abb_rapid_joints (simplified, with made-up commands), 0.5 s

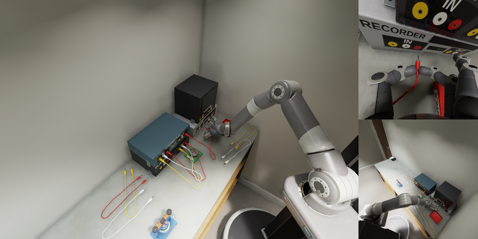R joints 88 59 19 103 26 -34 42, 262 -697 49, 18 -72 -67, -78 -52 34, 4, tips 0 -16 158, 30 94 177, 0 11 161, -30 99 175. Torso joints 823. Base. Camera 671 211 1017, -15 -73 -67, -98 20 -1
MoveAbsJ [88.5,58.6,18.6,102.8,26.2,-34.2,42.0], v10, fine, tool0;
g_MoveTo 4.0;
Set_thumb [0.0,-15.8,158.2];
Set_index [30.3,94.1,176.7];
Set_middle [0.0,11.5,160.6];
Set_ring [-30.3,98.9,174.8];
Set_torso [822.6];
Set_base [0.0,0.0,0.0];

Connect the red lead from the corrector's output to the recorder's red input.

MoveAbsJ [87.2,59.5,17.9,100.8,27.2,-33.3,41.3], v20, fine, tool0;
g_MoveTo 0.0;
Set_thumb [0.0,-1.9,148.2];
Set_index [30.3,86.7,179.2];
Set_middle [0.0,-11.5,144.6];
Set_ring [-30.3,86.8,178.7];
